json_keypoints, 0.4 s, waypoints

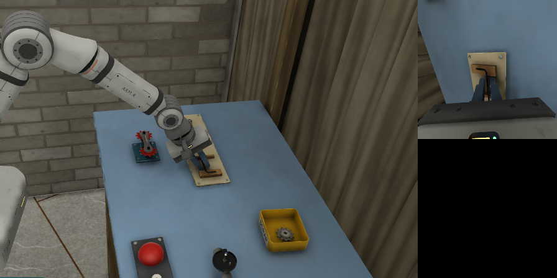R 673 143 24, 49 12 -86, -84 -19 -51, 11. Camera 529 -864 910, 12 78 -61, 99 -6 11
{"arm": {"points": [614.3, 129.2, 128.0, 686.5, 146.2, 32.3, 660.3, 140.3, 16.6]}}

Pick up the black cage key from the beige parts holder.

{"arm": {"points": [616.3, 130.0, 124.7, 683.9, 146.2, 26.4, 667.0, 142.4, 16.1]}}
